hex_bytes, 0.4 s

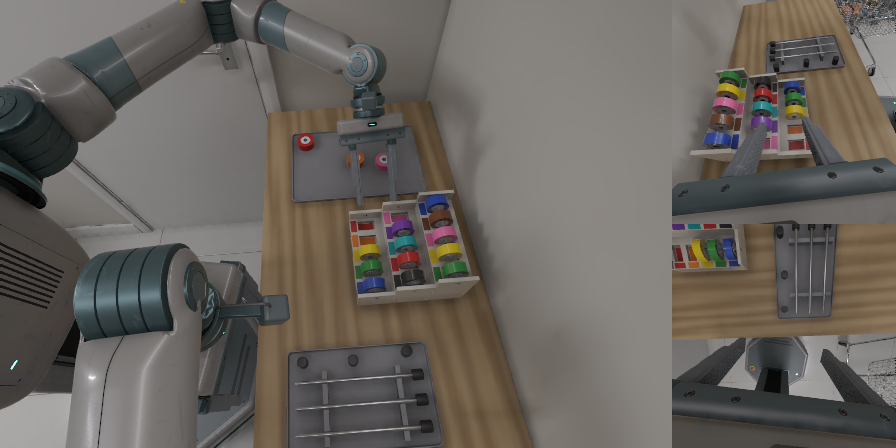R -151 495 71, 0 100 0, -11 0 -99, 128. L 67 591 387, 10 73 -67, -99 1 -15, 61. Base. Camera 1556, -3 88 48, 100 3 0

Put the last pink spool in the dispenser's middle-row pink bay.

80080080080080080000043166D5DE88488178986F800800800
